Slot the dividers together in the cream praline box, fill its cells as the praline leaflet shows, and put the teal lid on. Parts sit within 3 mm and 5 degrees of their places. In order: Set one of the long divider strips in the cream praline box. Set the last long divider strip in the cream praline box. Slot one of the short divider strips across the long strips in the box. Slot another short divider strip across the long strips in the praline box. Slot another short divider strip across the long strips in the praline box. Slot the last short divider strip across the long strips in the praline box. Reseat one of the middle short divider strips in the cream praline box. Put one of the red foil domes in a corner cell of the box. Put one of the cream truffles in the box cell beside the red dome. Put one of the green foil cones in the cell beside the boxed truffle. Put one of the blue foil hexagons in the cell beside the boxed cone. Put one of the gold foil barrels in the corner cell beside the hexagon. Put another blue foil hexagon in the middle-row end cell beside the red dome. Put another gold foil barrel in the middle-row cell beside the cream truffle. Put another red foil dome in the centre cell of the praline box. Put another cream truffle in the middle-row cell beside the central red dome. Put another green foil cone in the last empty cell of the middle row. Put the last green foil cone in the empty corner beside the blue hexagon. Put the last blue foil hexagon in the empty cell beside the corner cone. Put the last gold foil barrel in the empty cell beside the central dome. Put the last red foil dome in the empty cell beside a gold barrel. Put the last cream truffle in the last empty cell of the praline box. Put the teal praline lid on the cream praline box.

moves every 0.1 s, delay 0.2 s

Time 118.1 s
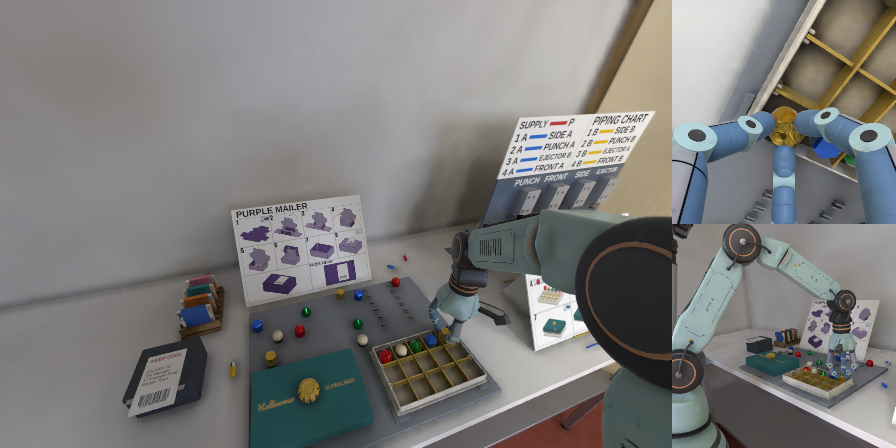C530 R572635350500600500404500471019t500483646i515509647m484509646e558527276

Rt500496500i504502500m496502500
Rt500496500
Rt500496500i503502500
Rm499500500
hold
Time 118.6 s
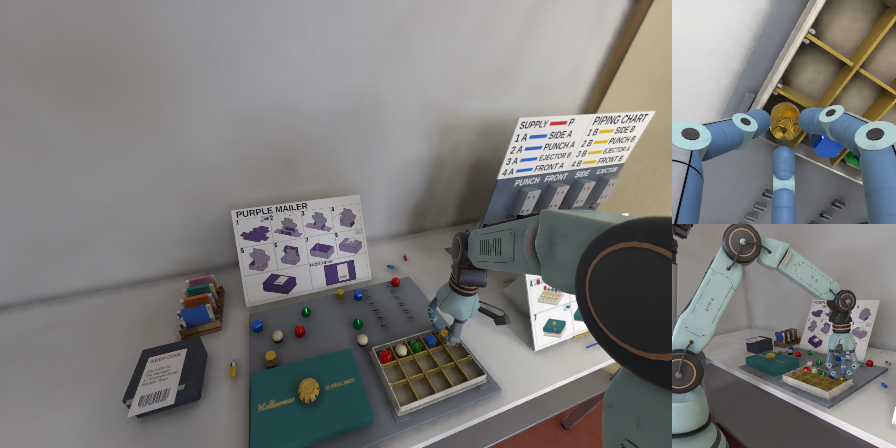C530 R572635350500600500404500471028t500479647i519511647m480511646e558527276

Rt500499500
hold
Rm500501500
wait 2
R494493501t500492500i507504500m493504500
R485486501
R469485502t500493500
R456489503
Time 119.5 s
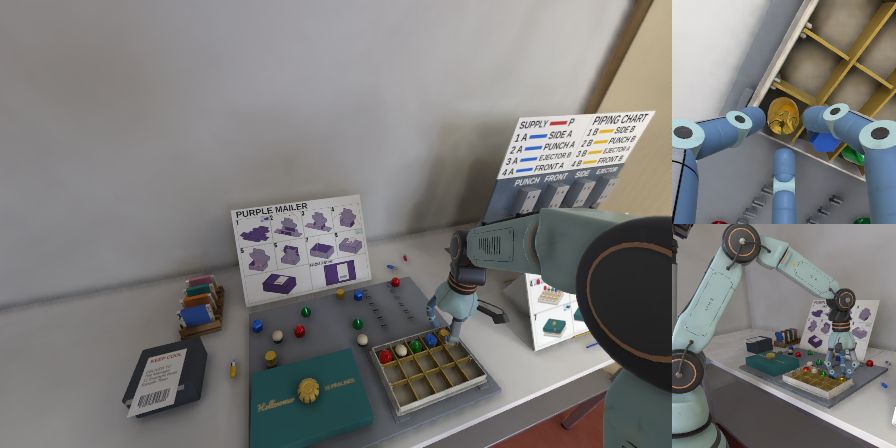C530 R569632350500600500404500471040t500472647i524514647m476514646e557526275

R450493503500499500500
R447497503
R447500503
R447500504
R447500504
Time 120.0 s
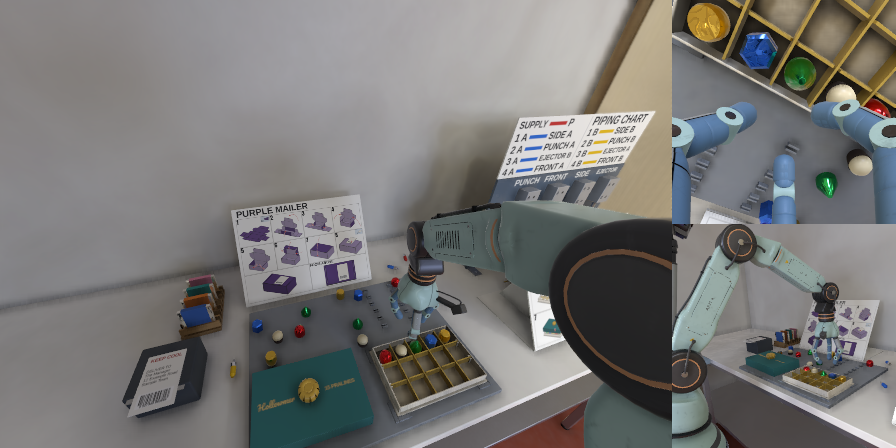C530 R542629352501600500405501470046t500469647i527516647m473515646e549526275

R447501503
R448500503500499501500
R447500504
R447500504
R446501504
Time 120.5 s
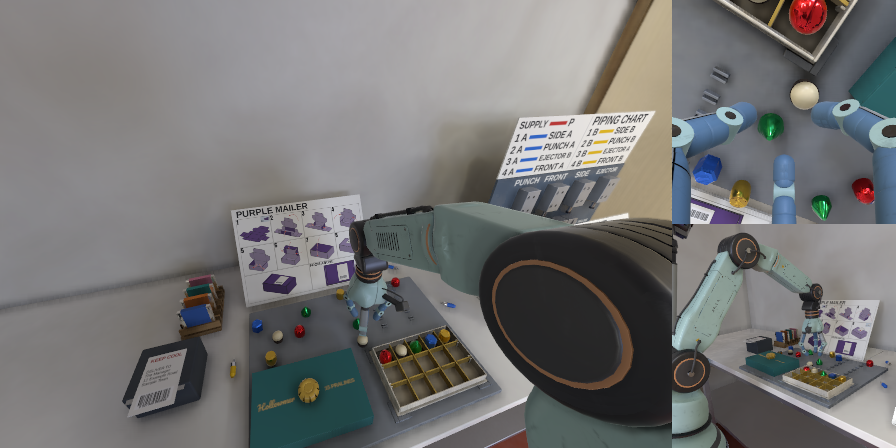C530 R514628354501600500405501469046t500469647i527516647m473515646e540530279

R447501503
R448500503500499500500
R448500504
R446500504
R447501504
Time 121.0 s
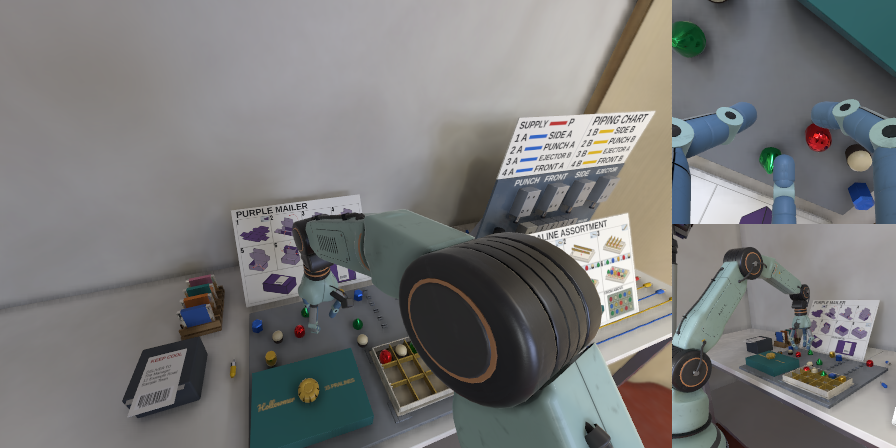C530 R484629356501600500405501468046t500469647i527516647m473515646e526539285

R447501503
R449502503
R451503504501499501500
R460506503
R470508502
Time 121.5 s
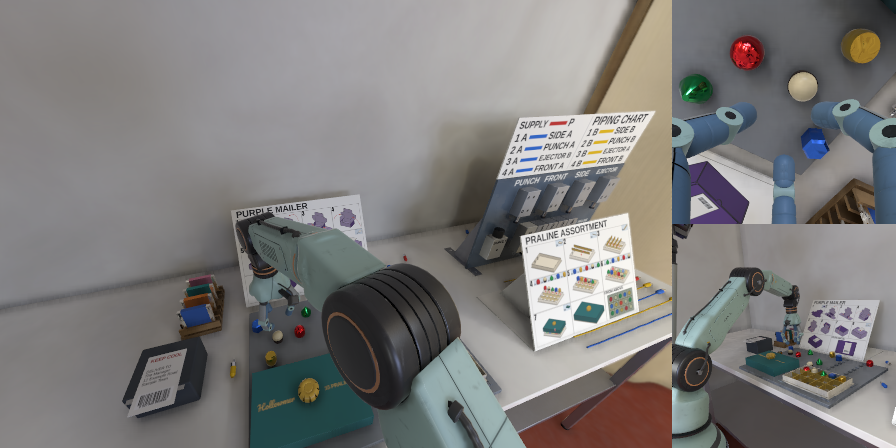C530 R456629358501600500405501468046t500469647i527516647m473515646e509554290

R481508501
R489508501
R495505501
hold
R500500500
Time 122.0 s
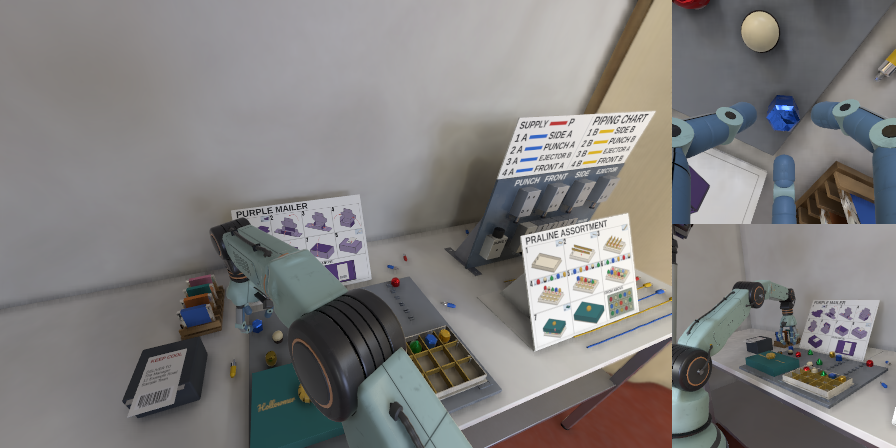C530 R446633358500600500405501468046t500469647i527516647m473515646e502563292

hold
R500501500500501500500t500505500i495497500m504498500
R500505501500504500500
R501509501500507500500t500505500i495497500m504498500
R501511501499505500500t500505500i495497500m504497500
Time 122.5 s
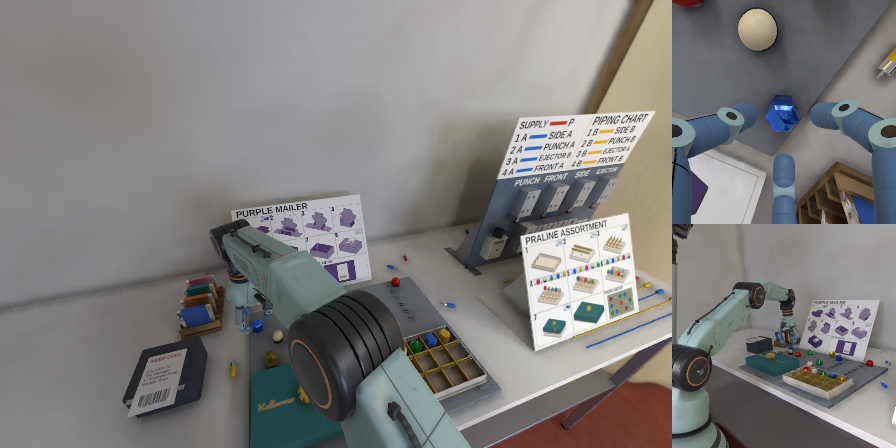C530 R446634358500600500405500470040t500472647i524514647m476514647e502563292

R501511500500502500500t500505500i495497500m504497500
R500509500t500505500i495497500m504498500
R500506500t500505500i495497500m504498500
Rt500505500i495497500m504498500
R500501500t500505500i495497500m504498500
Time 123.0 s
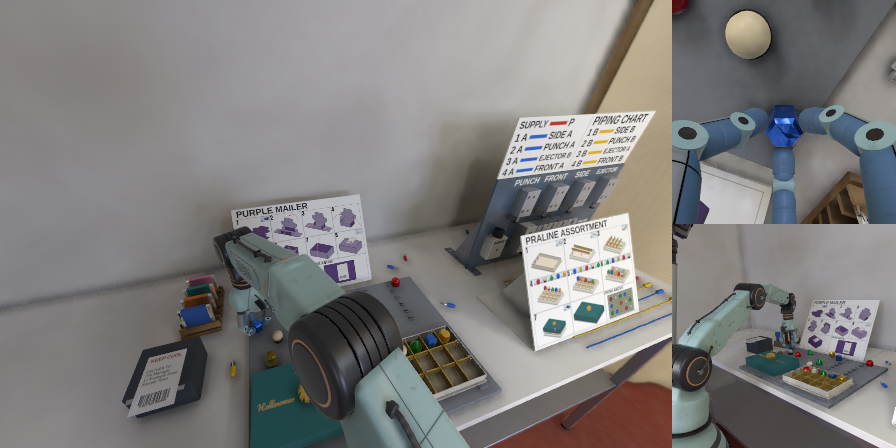C530 R447639359500600500403500475026t500479647i517510647m481511647e502564293

Rt500501500i498499499m501499500
Rt500504498i494496497m505497498
Rt500506497i492495495m507496496
hold
R501495500t500505498i494496497m506497497
R502485499t500504498i495497498m504498498
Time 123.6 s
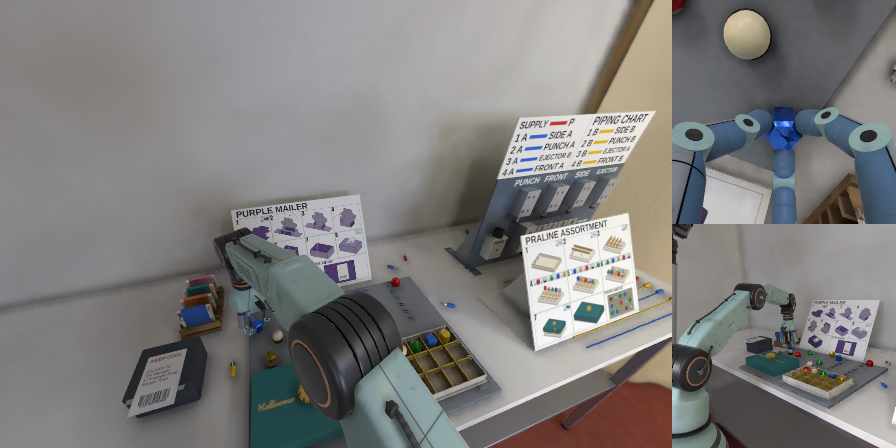C530 R447639359500600500403500475021t500482647i515509647m483510646e502564293

R509477497
R521473492
R535476487499499500500
R545483484
R549492482500499500500i494496497m506497498
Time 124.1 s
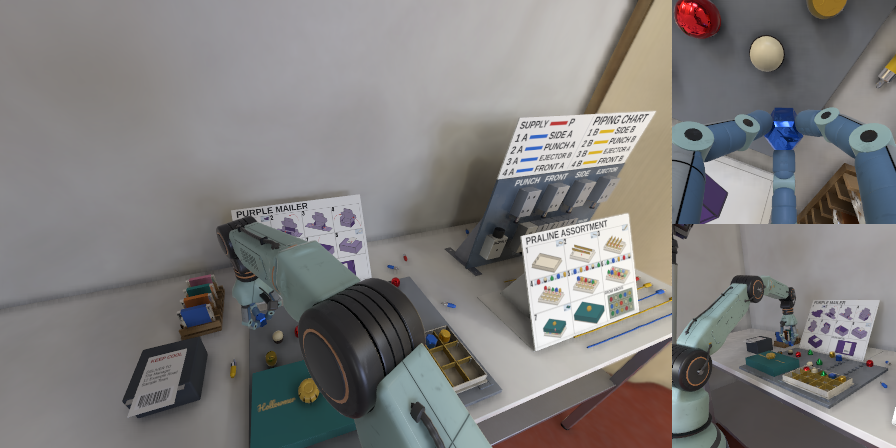C530 R455629355500600500403500474022t500482646i516509647m482510646e510552289

R550497482500499500500t500505498i493496496m507496497
R551499481i493495496
R551500482499499499500
R551500482i493496497
R551500481500499499500
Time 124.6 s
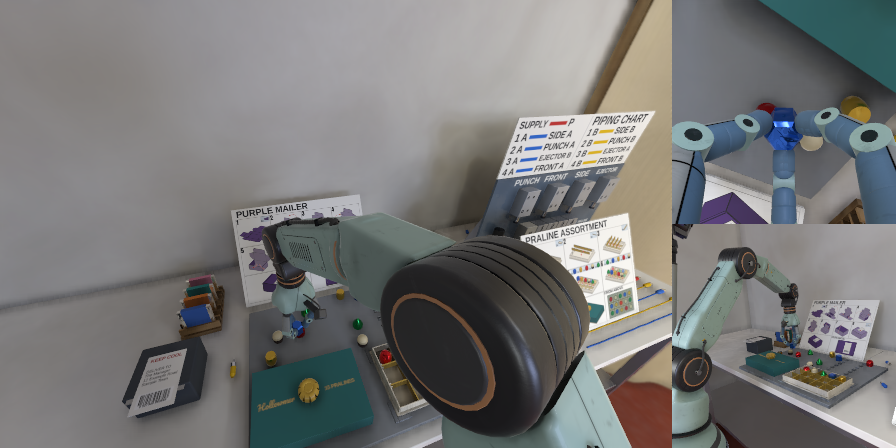C530 R482626346500600500404500472021t500482646i515509646m483510646e528532278

R551500481
R551500481499499500500
R549499482499499500500
R549500482499499499500
R550502482500499499500
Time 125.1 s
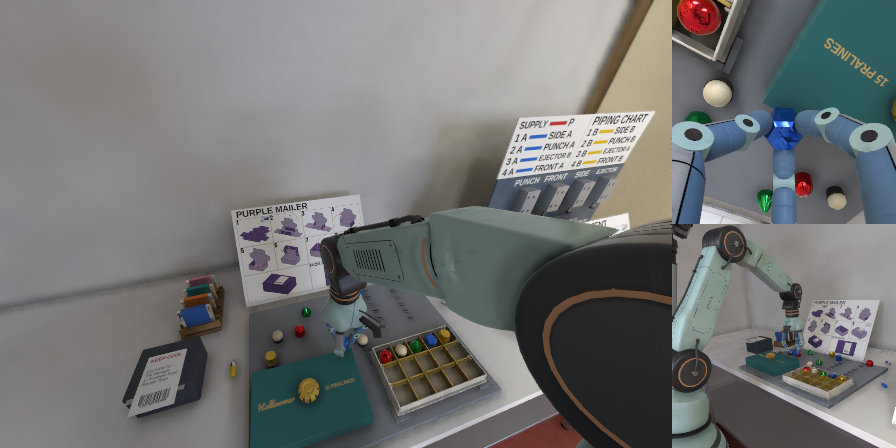C530 R510626335499600500404499471021t500482646i515509647m483510646e542522266

R548505483500499499500
R540510485
R527515490
R514517495
R506516498i494496497m506497498
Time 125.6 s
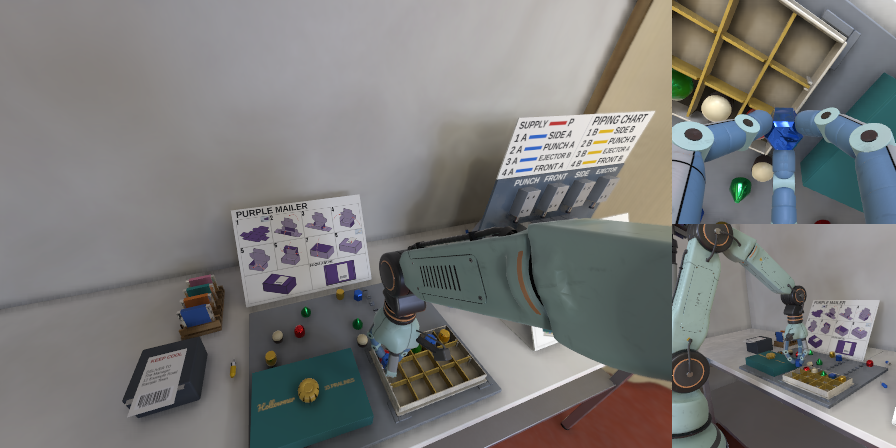C530 R532631327500600500405500470021t500482646i515509647m483510646e549518258

R501511500500499500500t500504498i496497498m505498498
hold
hold
Rm504497498
hold
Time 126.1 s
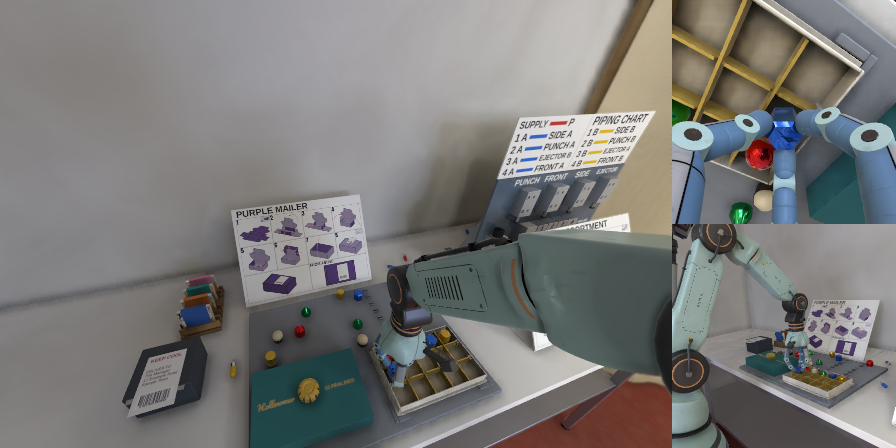C530 R534635327500600500405500469022t500482646i516509647m483510646e549519260

R500500500t500502499i497498499m502499499
Rt500501500i500500501m500501500
Rt500498500i502501500m498501500
Rt500496500i503502500m497502500
hold
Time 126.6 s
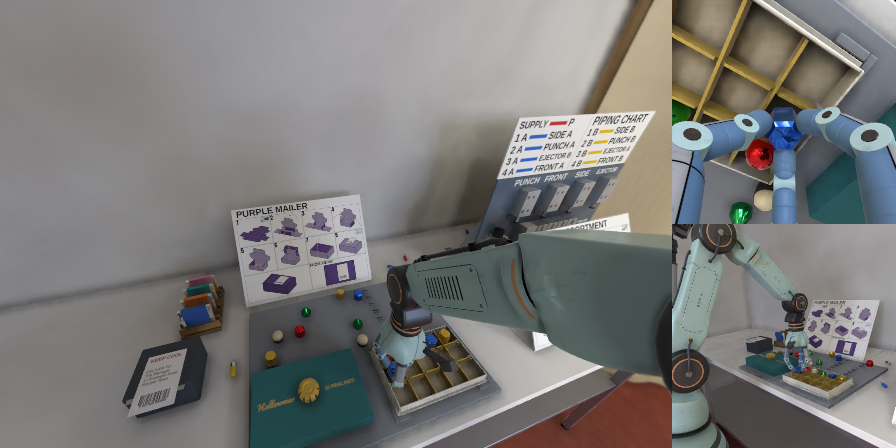C530 R534635327500600500405500469024t500481646i517510648m482511646e549519260

Ri503502500
Rt500498500m499500500
hold
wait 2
R501499499500494500500t500504500i496498499m504498500
R502499498500489500500
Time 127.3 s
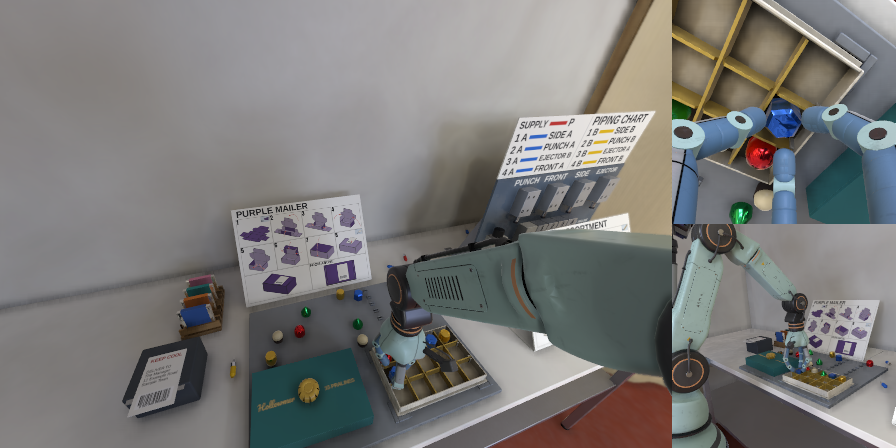C530 R534635327500600500405500469032t500476646i520512647m479512646e549519260

R502500498500492500500t500504500m504498500
R501501500t500502499i496497498m503498498
Rt500499500i500499500m500499500
Rt500503499i496498499m504498499
Rt500505499i495497498m506497498
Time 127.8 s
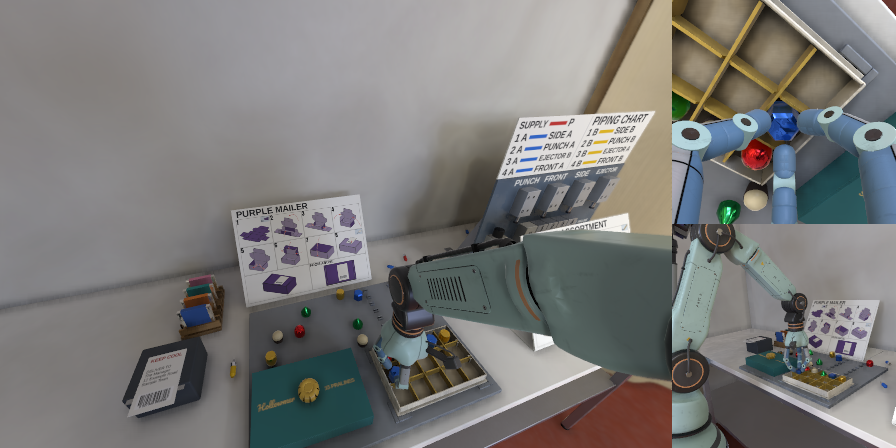C530 R535635326500600500409500459022t500481646i516509646m484510646e549519259

hold
Rt500502501i499500501m501499501
Rt500499501i500500501m499500501
Rt500499501i502501502m498501502
Rt500502499i498499499m502499499
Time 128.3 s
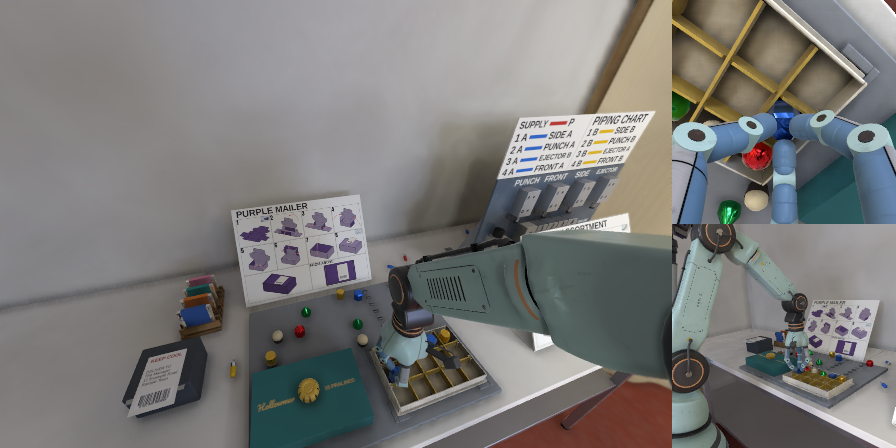C530 R535635326500600500409500459014t500485646i513507646m487507646e549519259

Rt500499500i502501501m498501501
Rt500502499i497498499m503498499
Rt500504499i495497498m505497498
hold
Rt500503499
R500501500t500497502i504502502m496502502
Rt500496502i505503503m495503503
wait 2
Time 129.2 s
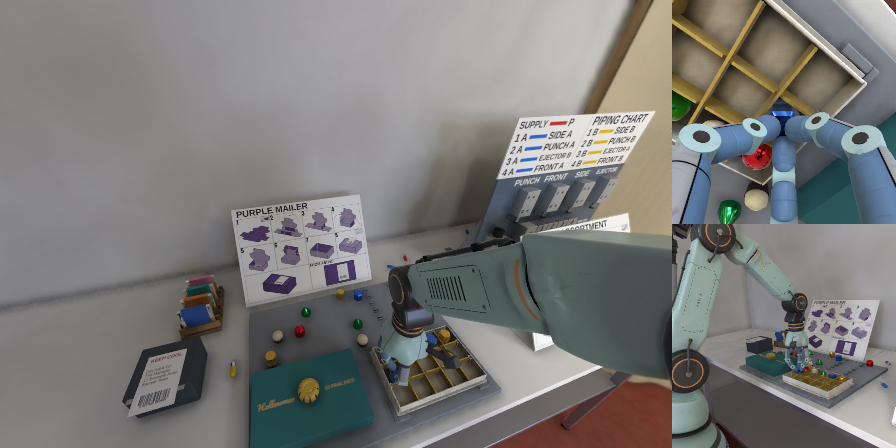C530 R535635326500600500409500459007t500487646i509505644m491505644e549519259

Ri505503502m499501500
R499501500500501500500i506504503
R498501500500505500500
R498502501500508500500t500501500i505504503
R497502501500509500500i505505503
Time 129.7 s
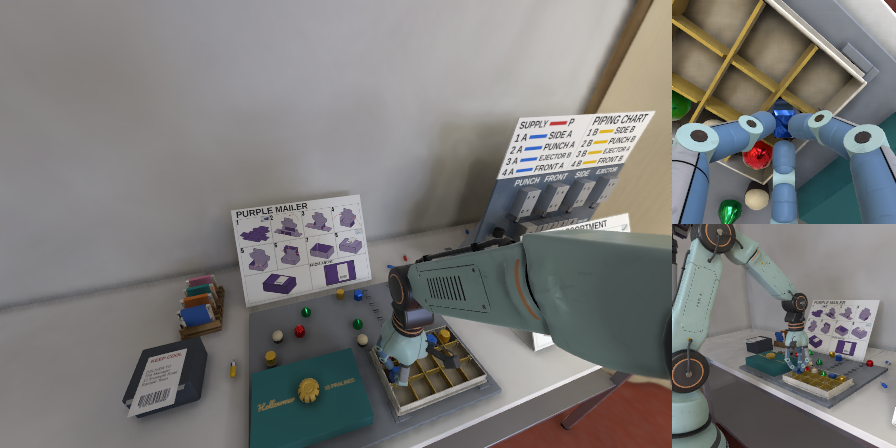C530 R534635326500600500408500461015t500484647i512506646m486508647e549519259

R497502501500506500500
R498502501500503500500i502503501
Ri498499499
Rt500499500i497498498
hold
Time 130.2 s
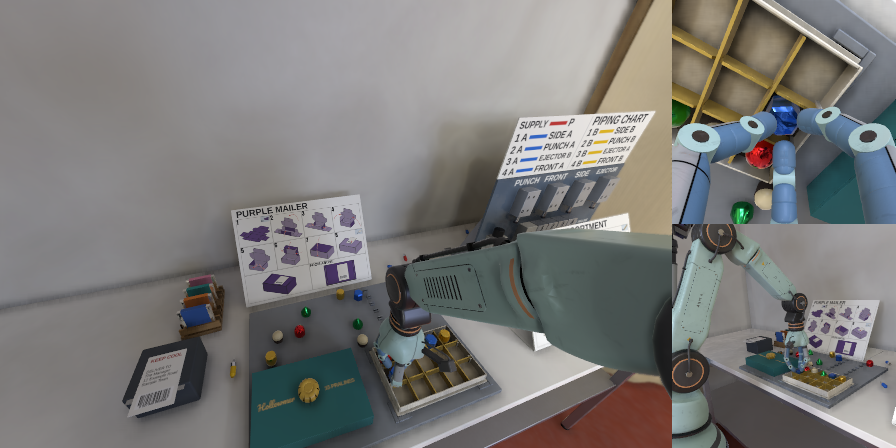C530 R533635327500600500404500471018t500485647i517510648m486508647e549519260

R500500500t500491500i504502499m494503500
R500498500t500489500
R500497500t500489500
R500497500t500495500
Rt500501500
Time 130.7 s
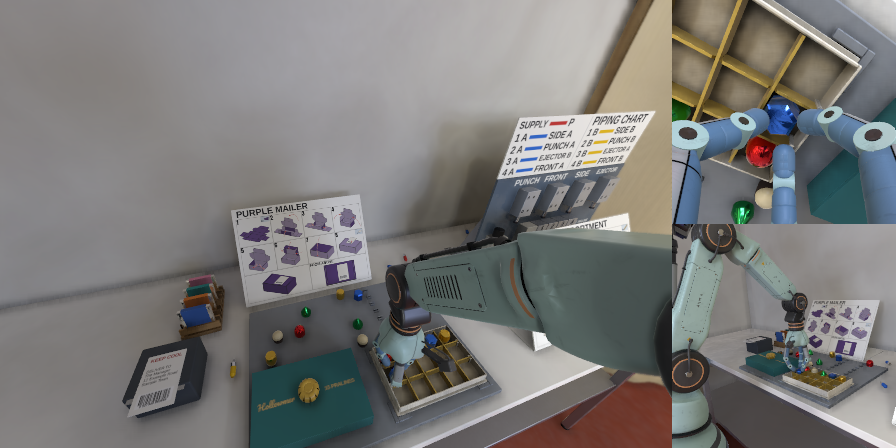C530 R533635327500600500404500471029t500475646i518511646m481511647e549519260

Rt500503500
Rt500503500
Rt500502500
hold
R501501499500499500500i498499499m503499499
R503502498500496500500t500504498i494496497m507496497
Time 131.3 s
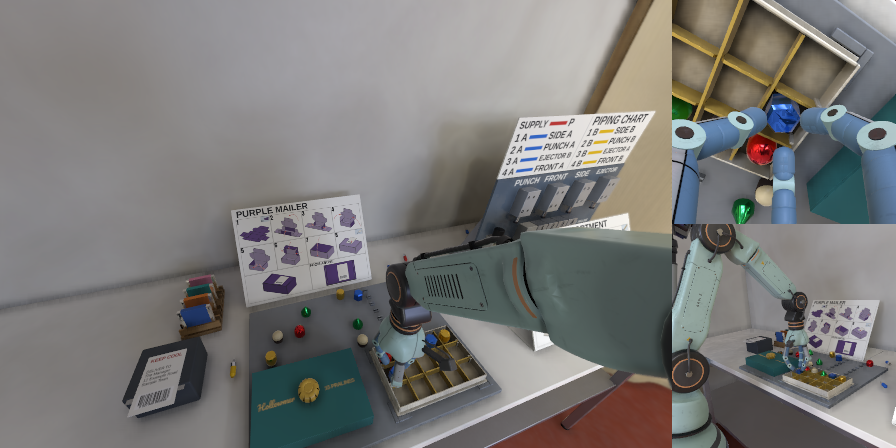C530 R533634327500600500404500471029t500477646i519511646m480511647e549519259

R504503498500496500500t500501500i499499500m502499500
Rt500504499i496498499m504498499
Rt500504499i496498499m504498499
R500501500t500499500i501500500m500500501
Rt500502500i497498499m503498499
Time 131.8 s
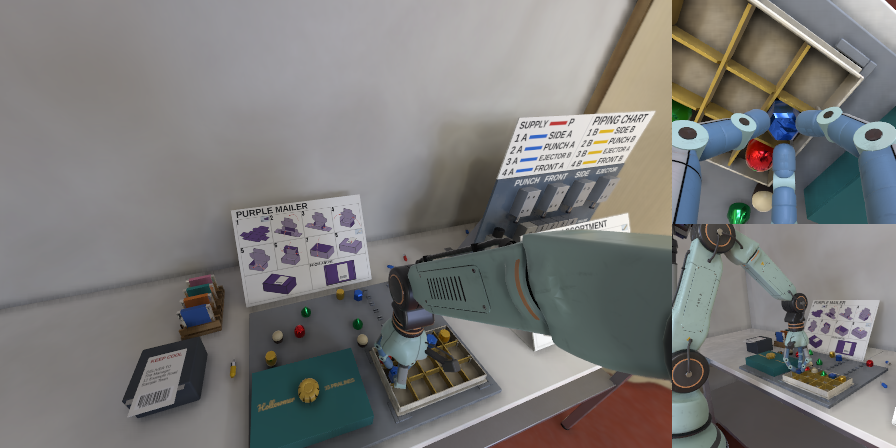C530 R535635326500600500406500467019t500481645i515509645m485509645e549519259

R500500500t500499501i501501501m499500501
Rt500503499i496498499m504498498
Rt500503501i500500502m500500501
Rt500501500i500499500m501499500
Rt500501502i501500502m499501502
Rt500501499i498499499m502499499
